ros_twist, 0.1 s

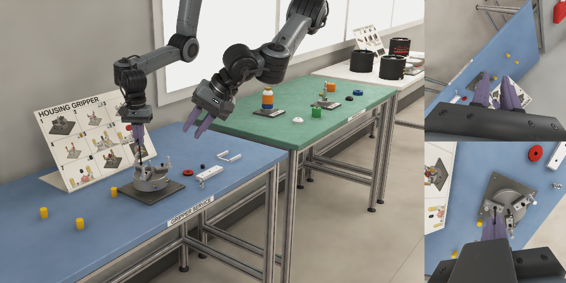R 364 -339 171, -1 1 -100, -23 97 1, 4. L 650 -19 346, 5 -57 -82, 32 -77 55, 22. Base. Camera 1638 402 727, -87 -33 -36, -35 94 -1

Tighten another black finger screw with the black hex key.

right_twist: {linear: {x: 0.008, y: 0.000, z: -0.002}, angular: {x: 0.00, y: 0.00, z: -1.30}}
right_gripper: {position: 0.004}
left_twist: {linear: {x: 0.000, y: 0.000, z: 0.000}, angular: {x: 0.00, y: 0.00, z: 0.00}}
left_gripper: {position: 0.023}
cmd_vel: {linear: {x: 0.000, y: 0.000}, angular: {z: 0.00}}
